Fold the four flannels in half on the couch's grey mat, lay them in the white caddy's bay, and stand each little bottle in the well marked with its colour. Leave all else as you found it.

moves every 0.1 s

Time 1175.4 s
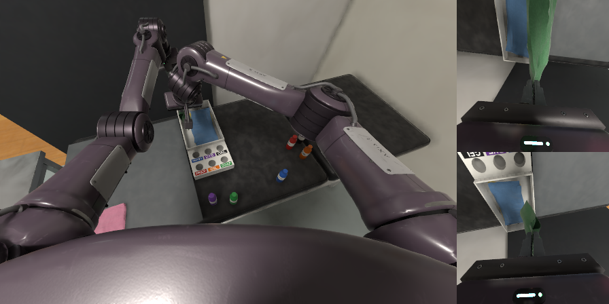C558 R457612366471583547407486467003e548560307 L441612411498596527406507467002e444573306

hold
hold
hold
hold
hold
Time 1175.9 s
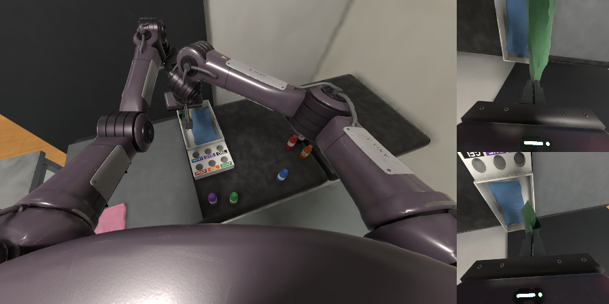C558 R457612366471583547407486467003e548560307 L441612411498596527406507467002e444573306

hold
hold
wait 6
R501502499 L501501497
R501508499e499509500 L501508497e500503502
R501516498e499517500 L501516498e500511502
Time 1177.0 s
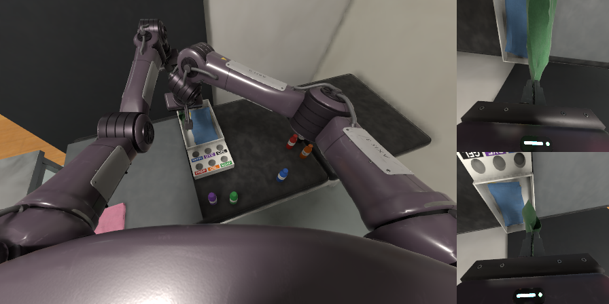C558 R457613366471583547407486467003e548559308 L441613411498596527406507467002e444572306

R501522499e499523500 L501522498e500515502
R501522499e499522499 L501522498e500515502
R501519498e499520500 L501519497e500514502
R502518498e499519500 L501517497e500513502
R502517499e499518500 L501517498e500512502
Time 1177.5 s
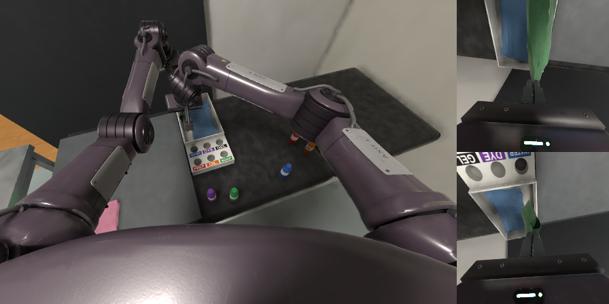C558 R458614366471583547407487467003e548560307 L441614411498596527406507467002e444572306

R501518499e499519500 L501518498e500513502
R501518499e498520500 L500518498e500514502
R501516498e498519500 L500516497e500514502
R501510499e498515500 L501510497e500510503
Le500502503
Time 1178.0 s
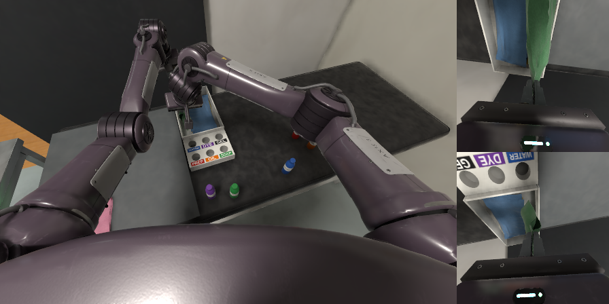C558 R457612366471583547407486467003e548560307 L441612411498596526406507467002e444573306

R501499498 L501498498
hold
hold
hold
hold
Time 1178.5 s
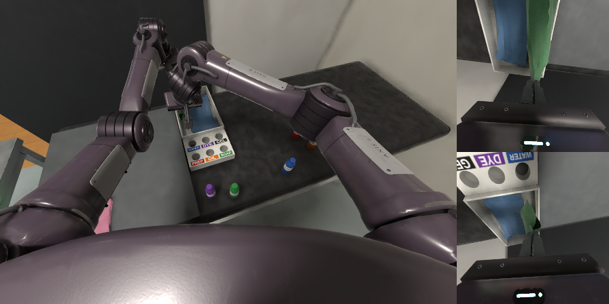C558 R457612366471583547407486467003e548560308 L441612411498596527406507467002e444573306

hold
hold
hold
hold
hold
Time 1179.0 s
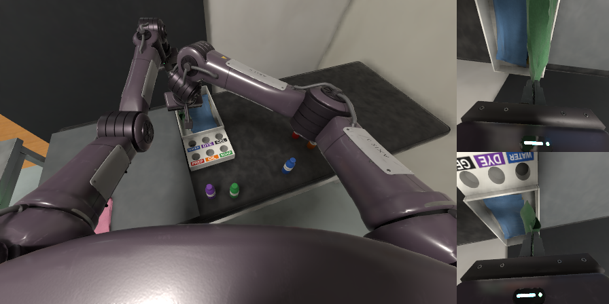C558 R457612366471583547407486467003e548560308 L441612411498596527406507467002e444573306

hold
hold
hold
hold
hold
hold
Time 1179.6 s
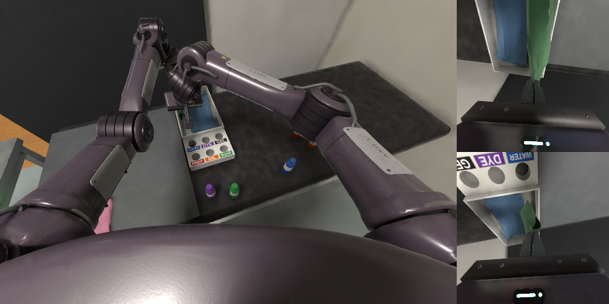C558 R457612366471583547407486467003e548560308 L441612411498596527406507467002e444573306

R502501499 L502500498
R502503499499500500500 L503502498
R503505500498500500500 L504505499
R504507500498500500500 L505508500
R505508500498500499500 L505508500
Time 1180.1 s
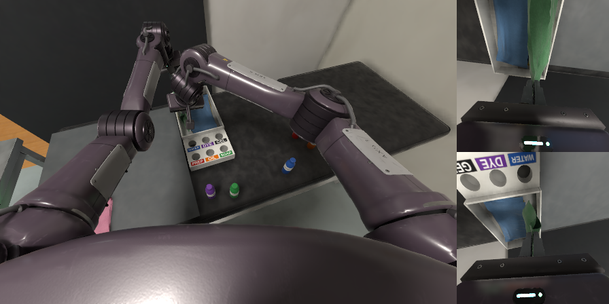C558 R459615366471585545407486467003e548561307 L442615412498596526406507467002e444572307

R504508500498500499500 L505508499501500500500
R503509500498500499500 L504508498
R504510500497500499500 L504510498502500500500
R506510500497500499500 L506510499503500500500
R508510501497500499500 L508510500
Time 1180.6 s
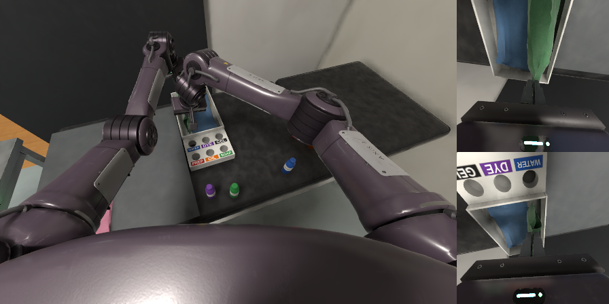C558 R461621367473587541406486468003e547563307 L445621413498596529406508467002e445575306

R511511502497499499500 L510510501503500500500
R512512503 L512511501504500499500
R513512503498500500500 L512513501504500499500
R512512503498500500500 L512512502504500500500
R512512503498500499500 L512512502504499500500
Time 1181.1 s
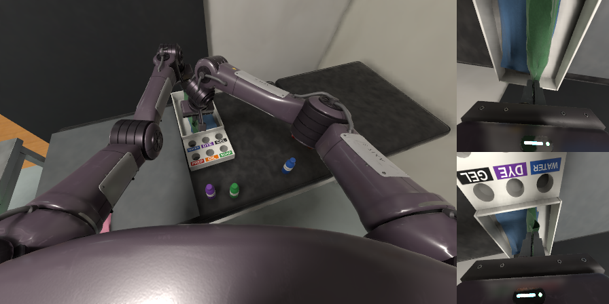C558 R466628369474589537407486468003e549565307 L450628415499594535406511468002e448578304

R513513503498500499500 L512511502505499499500
R513513502 L512512501505500499500
R513513502499500500500 L512513501505500499500
R512512503498500500500 L513512502505499499500
R513512503 L513512501505499500500
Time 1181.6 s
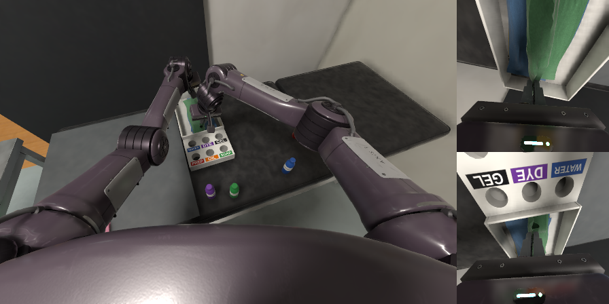C558 R473636372475591533406486468003e552568306 L458636418500590544407516467002e451581303

R513513503499500499500 L512512501505500500500
R512513502e501501500 L511512501505500499500
R511512502499499500500 L511511502505499499500
R512511503 L511511501505499499500
R510509502499500500500 L509508500504500499500
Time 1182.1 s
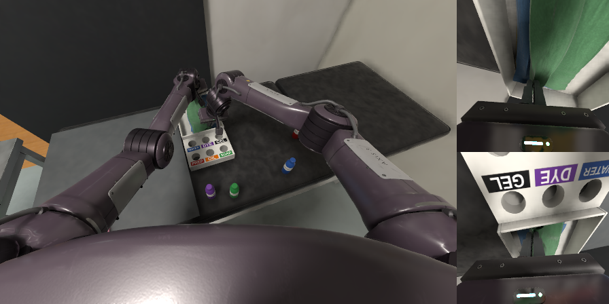C558 R480644374475592531407486467003e555570306 L464644420500586552407520468002e453583301

R506505500 L506505499503500499500
R502502499 L502501498
hold
hold
hold
R502499499 L501498497
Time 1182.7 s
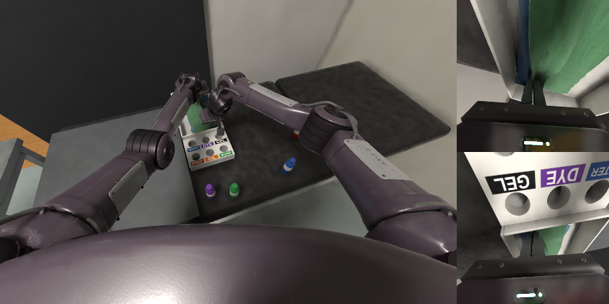C558 R480645374475592531407486467003e555571306 L465645420501585553408521468002e454583301

R504499500 L503498498
R505499500 L505499499
R505499500500500500505 L505499499500500501506
R505499500 L504498498
R504499500500500500512 L503498497500500500512
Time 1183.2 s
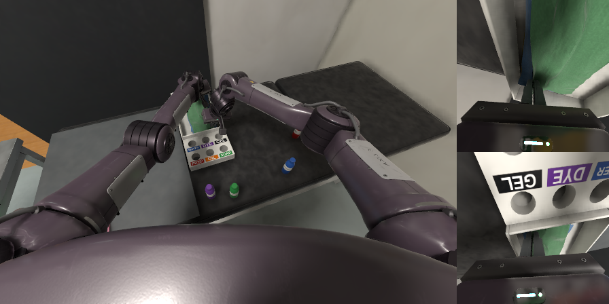C558 R482645375475592531407486467003e557571306 L467645421500585553407520468002e455578304

hold
R501498499 L501496496
L500497495
R501499499500500500506 L500497495500500500506
R501498499 L500497495
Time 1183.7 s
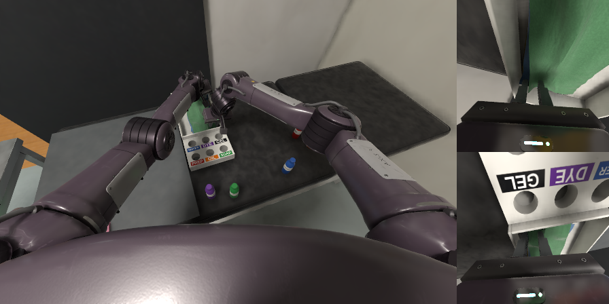C558 R483645375475592531407486467021e557570306 L467645421500585553407520468020e455576304

R502497499500500499500 L501496496
R502495499501500499500 L501494496500500501500
R502493499501500499500 L502491496
R502490499502501499500 L501488496499500501500
R501487499503501499500 L500486495497500501500e498487505
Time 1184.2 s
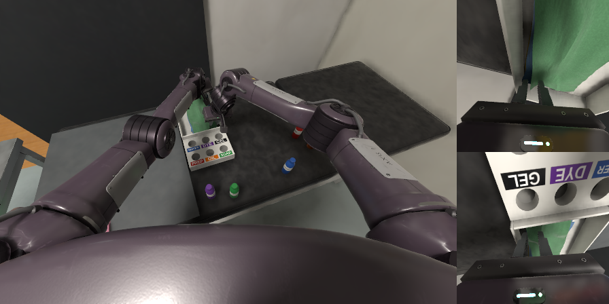C558 R484642375477592533406488468021e558569306 L468642422499585552407519468020e456574305

R500485498503500500500 L499483495497500501500e497490504
R499483496503500500500 L496482494496501500500e497491502
R497481493503500500500 L495480493496501499500e497493504
R495482491503500501500 L493480493496501500500e496492503
R497486493503501501500 L494484493496501500500e497489503
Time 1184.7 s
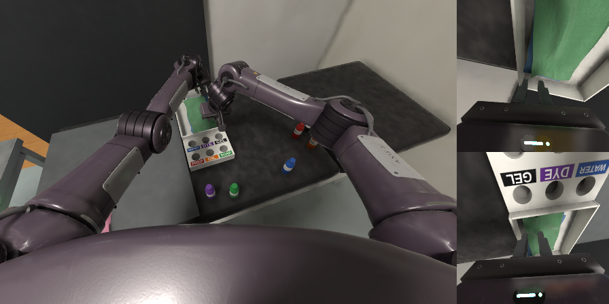C558 R482633373477590538406490467021e562567306 L466633421500589545407516468020e454571306

R498490495 L496489494497500500500e498489502
R499494497501500500500 L498494495e499493501
L498497495e499496501
Le500496501
hold
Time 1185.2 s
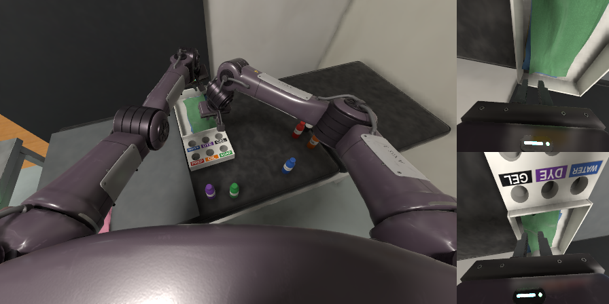C558 R482630372477589540406490468021e563567307 L465630421500590543407515467020e454570307

hold
hold
hold
R500497499 L500496495e500494501
R500492499e499491500 L500491495e500488501
R500485498e499484500 L500484495e500481501
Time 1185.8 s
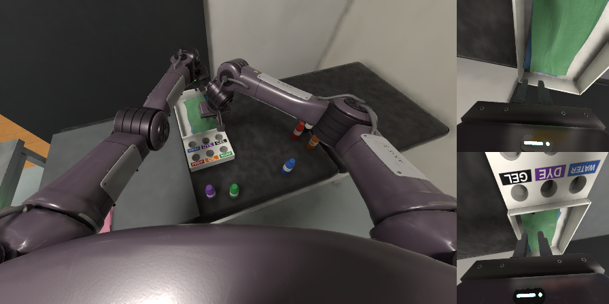C558 R482630372477589540406490467021e563567306 L465630421500590543407515467020e454571307

R500478498e499480500 L500477495e500477501
R501473499e498478501 L499472495e500478500
R501474499e498478501 L499474495e500479501
R500480499e498481500 L500480495e500477501
R500481499e498482500 L500480496e500475502
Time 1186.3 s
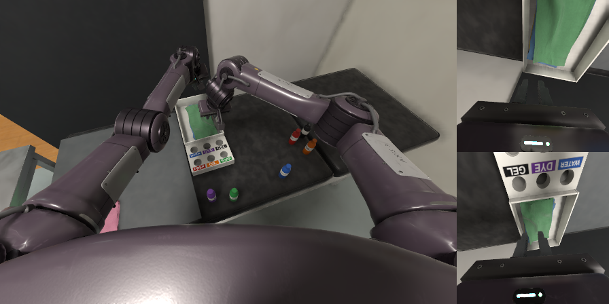C558 R482628372477589540406490468021e563567307 L465629421500590543407515467020e454572306

R500481499e498482500 L500480496e500476502
R500482498e499483500 L500480496e500477502
R501483498e499484500 L500482495e500478501
R501482499e498483500 L500481495e501476501
R500484499e498482500 L500483495e501473502
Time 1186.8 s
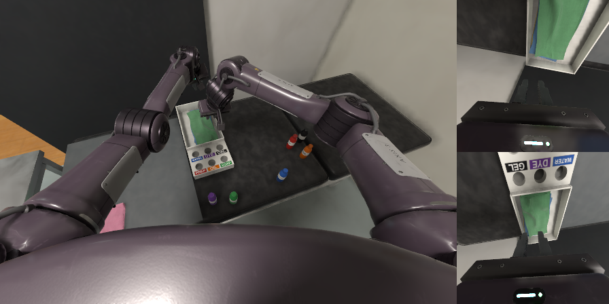C558 R482629372477589540406490468021e563567307 L465629421500590543407515467020e454572306

R500490499e498486499 L500489495e501474503
Le500484503
hold
hold
hold
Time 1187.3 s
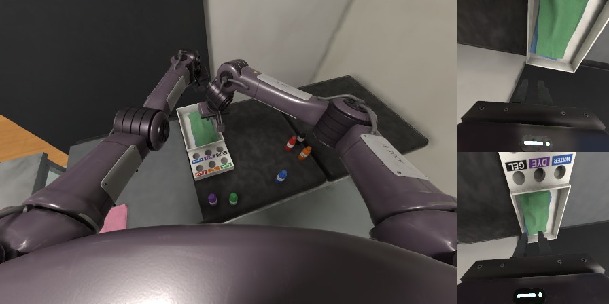C558 R482631372477589540406490467021e563567306 L465631421500590543407515467020e454570306

L500497495
B499503502
B495512508
B489525517
B483538526
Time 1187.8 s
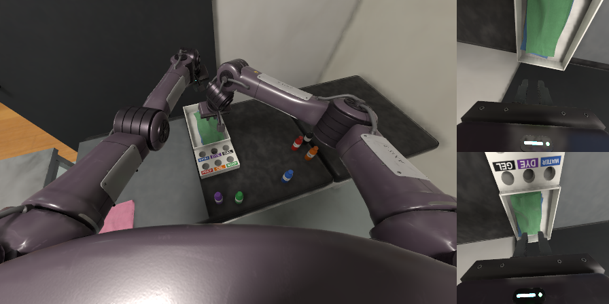C559 R481631371476589540406489468021e563566306 L464631420499590543407514467020e454570307

B479547533
L494497492 B477551536
R500499498500500500500 B478551536
B480546533
B483537526
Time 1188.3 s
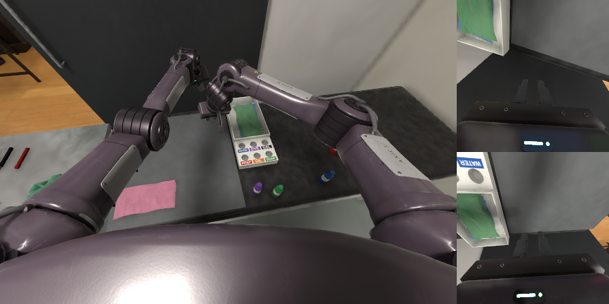C558 R482630372477589540406490467021e568567307 L466630421500590543407516467020e458570308

B488525518
B495512509
B499507505
B498514509
B494529518
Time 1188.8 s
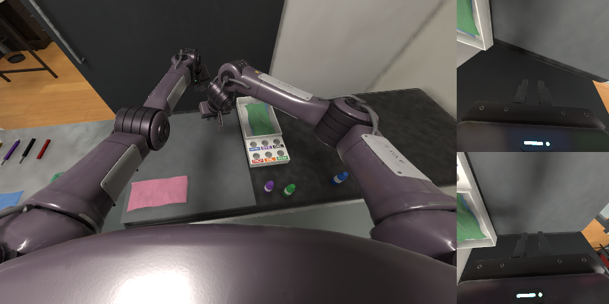C558 R481631372476589539406489468021e562566305 L464630420499590543407514467020e453570306

B491542526
B490550530
B489552531
B489549529
R507499500 B491541524
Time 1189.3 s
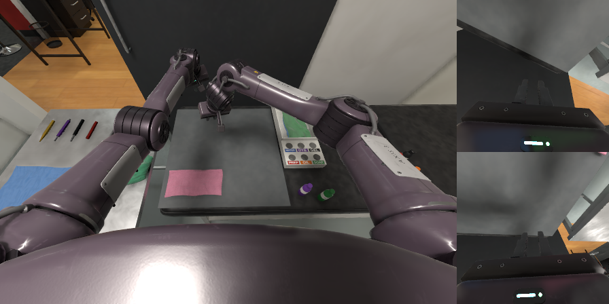C558 R482630371477589540406490467021e568566306 L466631421500590543407516467020e459570307

B494529518
B497516511
hold
hold
hold
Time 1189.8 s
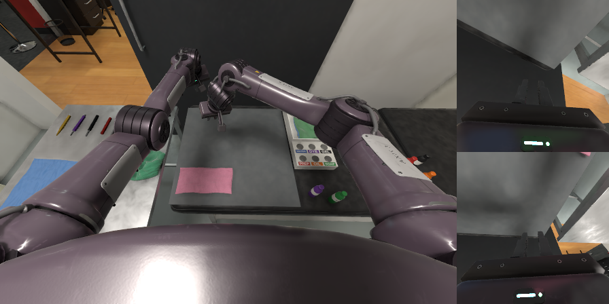C558 R483630372477589540406490468021e564567306 L466630421500590543407515467020e454570307

hold
hold
hold
hold
hold
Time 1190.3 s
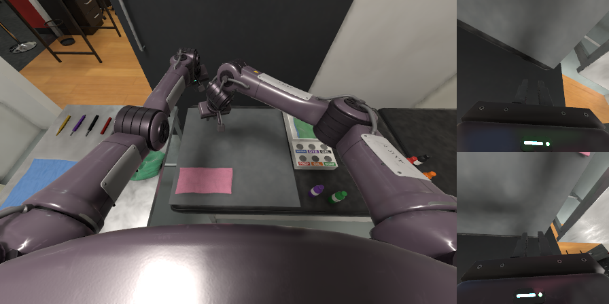C558 R482630372477589540406490467021e563566306 L465630421500590543407515467020e454570307

hold
hold
R502500497500499499500 L499499492500499499503
R503501495500498498503 L498499489499497499500
R505503492500496497500 L496501485498495498500
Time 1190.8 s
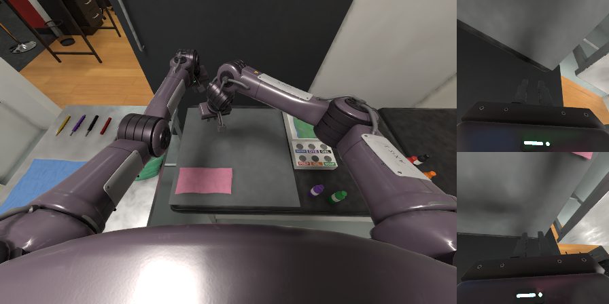C558 R483631371477589539407491465021e563566306 L465630419500591542408516464023e453575305

R508505489499494496504 L496501481497493496504
R511507486499492495500 L494503475495491495500
R512508484499490494500 L493503472495489494500
R513509482498489493500 L492504470494488494500
R514510482498488493504 L492504469493487493503
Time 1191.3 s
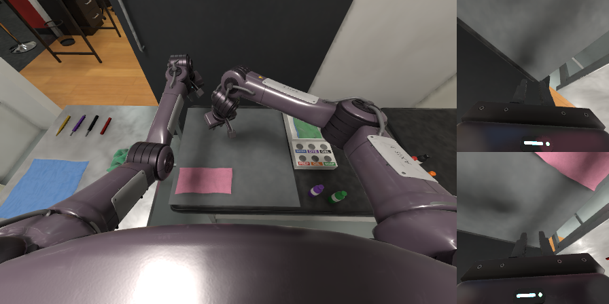C558 R489635363481592533414500449029e567567306 L461633405502594533419521445028e452590297

R514510482499488492500 L493505469494486493500
R514510482499488492500 L493506468494486494500
R512509482498487494500 L493506468494486495500
R511510482497486494500 L493506468494486496503
R510510484498486495500 L494508467494485497500
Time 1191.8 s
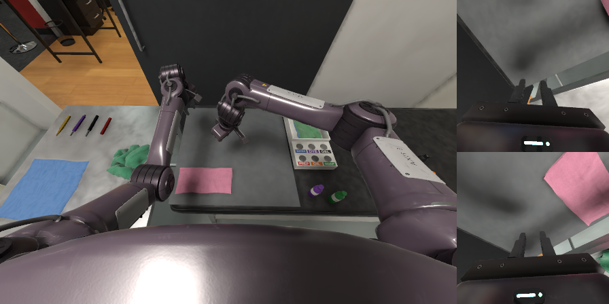C558 R495642353486596526430509429029e572567305 L457636387505597524440522423031e451602287

R508510484498485496503 L494509467494485498500
R508510484497485497500 L495509466494485499500
R507510484497485497504 L495509466495485499500
R507510485497484497500e503498500 L495510467495485499500
R507510485497484497500 L495511467494485499503
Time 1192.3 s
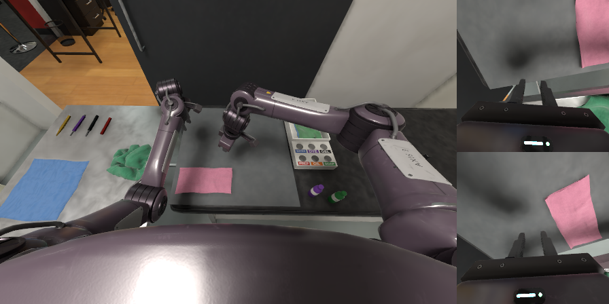C558 R500647345485598516456508411033e576568304 L454642369502599515466514407031e445611277

R506510486497485498500 L496511467494485500500
R505511486497486498500 L496511467495486500500
R504511487497487498500 L497513468496488500500
R503512487498488498500 L498515468496491500500
R501512488498490499500 L498516469496493500500
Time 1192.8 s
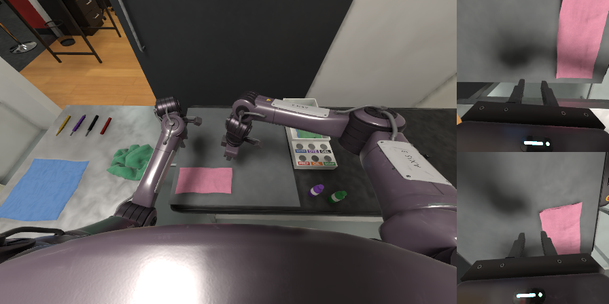C558 R502654338486599507480505402033e577569304 L452650352500600506488506401034e438617265

R500513489498491499500 L498517470497494500500
R499514491498492499500 L498518471497495500500
R498514491498492500500 L499519472497496499500
R498514491498493500500 L499519476498497500500
R500515493499495500500 L500519480498498500500
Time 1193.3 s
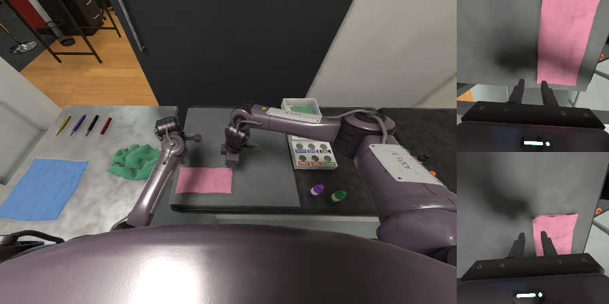C558 R501662334486599501495501400033e575572303 L451661337500600502497501400034e436621253

R499515495499497500500 L500518484
R499514496499498500500 L500517489499499500500
R499512497 L500515493
R500510498 L500512496
R500506498 L500507498
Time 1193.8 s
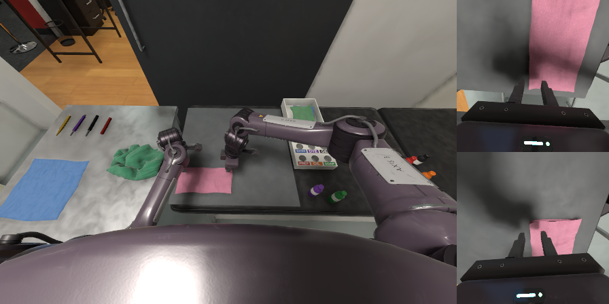C558 R500670332486599500498500400033e573575303 L451669333500600500498500400034e438622247

R500503499 L501504499
R500501499 L501502499
L500500499
hold
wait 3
R500499500 L500499501
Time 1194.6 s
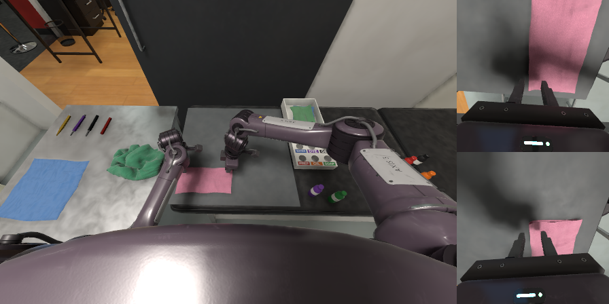C558 R500670332486599500498500400033e573576302 L451670333500600500498500400034e439622247

hold
R500500500
hold
hold
R500502499 L500503499
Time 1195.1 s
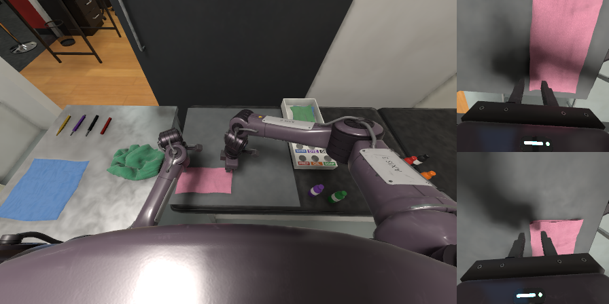C558 R500671333486599500498500400033e572576302 L451670333500600500498500400034e439622247

R500505498 L500507499
R500508498 L501510499
R500510499 L501510499
R501509499 L500509499
R501507499 L500507499
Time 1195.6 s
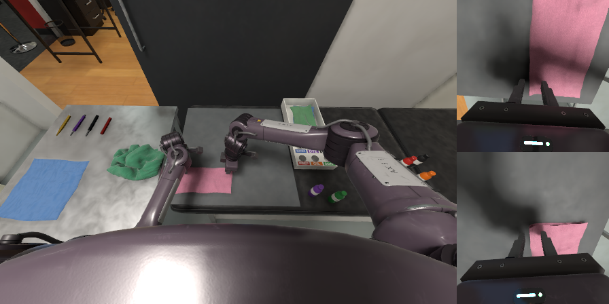C558 R500675333486599500498500400033e571578302 L451675333500600500498500400034e442622246

R500505499 L500505499
R500504499 L500504499
R501503499 L501504499
R501502498 L501502498
L500500498
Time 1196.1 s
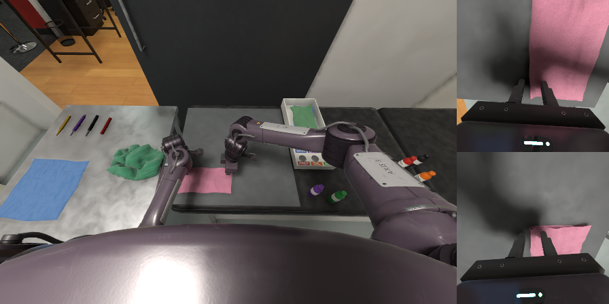C558 R500678333486599500498500400033e571579301 L451678333500600500498500400034e444622246

R500500497 L500501497
R500500496 L500500496
R500500495 L500500495
R500500496e499498501 L500500496
R500500496 L500500496
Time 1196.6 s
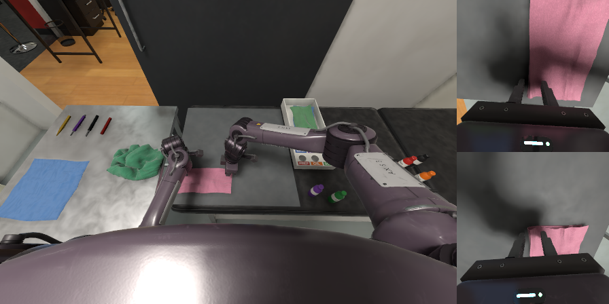C558 R500678331486599500498500400033e571579302 L451678332500600500498500400034e443622245

hold
R501500497500500500495 L500500497500500500494
R501500496 L500500496
R500501496500500500489 L500500496500500500488
R500501496 L500501496
